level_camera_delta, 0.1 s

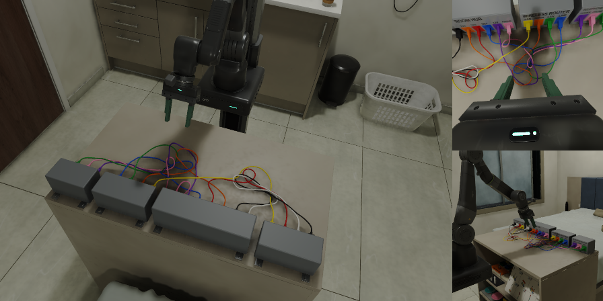R -104 711 774, -12 91 -39, -96 0 30, 60. Base. Camera 1739, 5 74 67, 100 -7 0

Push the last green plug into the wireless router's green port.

done
